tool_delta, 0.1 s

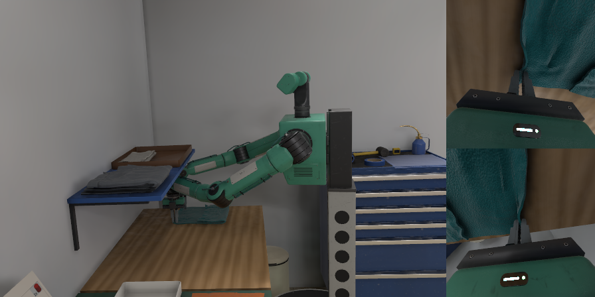R -263 737 2262, 0 100 -1, -100 0 6, 3. L -290 737 2042, 0 100 1, 100 0 -6, 7. Base. Camera 753, -1 18 98, 100 5 0

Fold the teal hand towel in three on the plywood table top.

R499498501498500500499 L499502501501500500501 B500500500
